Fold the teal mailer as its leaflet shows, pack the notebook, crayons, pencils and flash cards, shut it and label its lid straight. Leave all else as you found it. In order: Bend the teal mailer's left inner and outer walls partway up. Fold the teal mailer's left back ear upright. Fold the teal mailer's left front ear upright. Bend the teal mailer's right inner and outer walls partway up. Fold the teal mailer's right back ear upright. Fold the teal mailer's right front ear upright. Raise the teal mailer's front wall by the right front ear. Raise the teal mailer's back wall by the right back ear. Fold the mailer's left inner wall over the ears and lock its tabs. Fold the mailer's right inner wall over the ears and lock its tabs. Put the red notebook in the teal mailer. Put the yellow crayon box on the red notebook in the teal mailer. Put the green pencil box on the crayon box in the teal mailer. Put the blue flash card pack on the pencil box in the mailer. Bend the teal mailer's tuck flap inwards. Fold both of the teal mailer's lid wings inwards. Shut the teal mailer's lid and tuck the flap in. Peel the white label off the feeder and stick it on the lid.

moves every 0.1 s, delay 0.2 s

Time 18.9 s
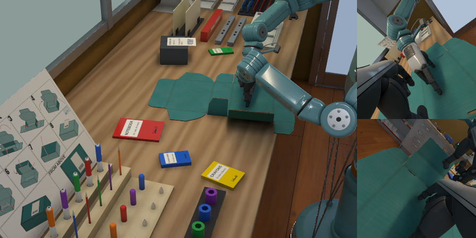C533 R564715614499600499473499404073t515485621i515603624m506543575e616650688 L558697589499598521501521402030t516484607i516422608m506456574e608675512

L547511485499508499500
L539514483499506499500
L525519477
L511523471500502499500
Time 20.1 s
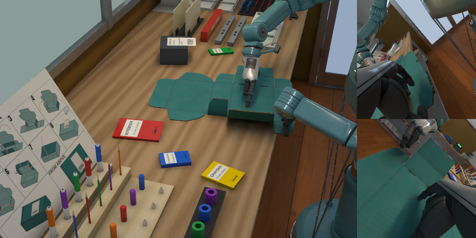C533 R564715614499600499473499404073t515485621i515603624m506543575e616650688 L587713564503598519483520403030t516484607i516422608m506456574e632675488

L498504501
L497507501
L495512500
L494514501
L496510505
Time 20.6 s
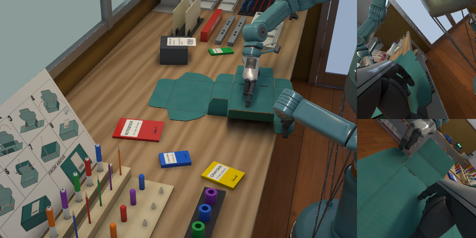C533 R564715614499600499473499404073t515485621i515603624m506543575e616650688 L586715564503598519483519403030t516484607i516422608m506456574e632675488

L499504509
L500501509
L500499506
L500498503
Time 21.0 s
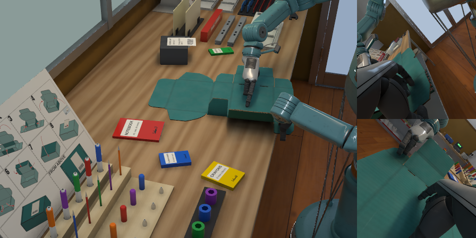C533 R564715614499600499473499404073t515485621i515603624m506543575e616650688 L585719566503598519483519403030t516484607i516422608m506456574e632677491

L500495503
L499491503
L500487504
L500483507t500498499
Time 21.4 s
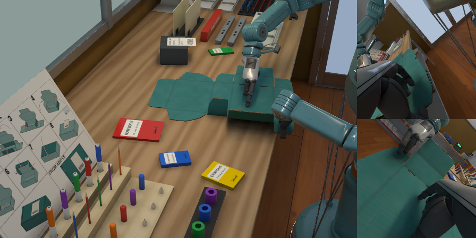C533 R564715614499600499473499404073t515485621i515603624m506543575e616650688 L585717567503598519483519403031t516485608i516422608m506456574e631677491

L501481510
L502480515
L503480520t500498499
L504483526t500498499
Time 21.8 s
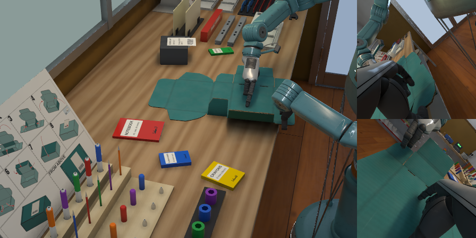C533 R564715614499600499473498404073t515485621i515603624m506543575e616650688 L586709569503598519483519403031t516485607i516422608m506456574e629676491

Ri501487503 L504488530
L505495533
L505501533e494512525
L505509531e498512525
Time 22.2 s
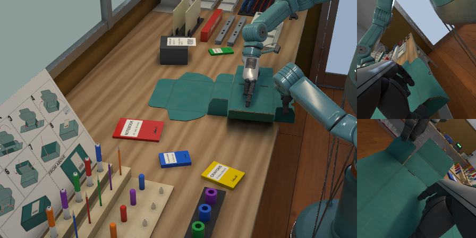C533 R564715614499600499473498404073t515485621i515603624m506543575e616650688 L588702580503598518483519403029t516483606i516422608m506456574e624677496

L504517529
L503522527t499500500
L503524524t499501500
L502525517
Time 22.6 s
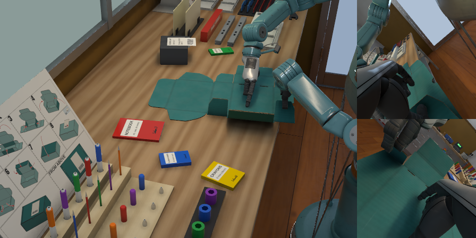C533 R564715614499600499473499404073t515486621i516603624m506543575e616650688 L590707593503598519483519403029t516483606i516422608m506456574e623682506

L501523511
L500514505t500501500
L500508502
hold
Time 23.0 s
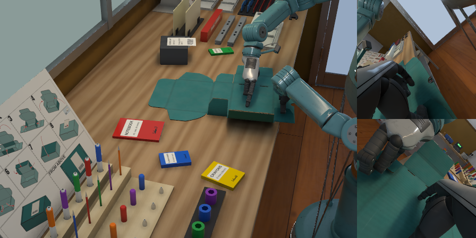C533 R564715614499600499473499404073t515486621i515603624m506543575e616650688 L591715599503598519483519403029t516483606i516422608m506456574e624685512

hold
R502514503t500509503i501487503 L499507501
R502509503t500517504i500486502 L498502498t501502500
R502503504t501520502i500483497 L496496493501499499500
R502493507500499500500t501521497i500484496 L492483485501497499500
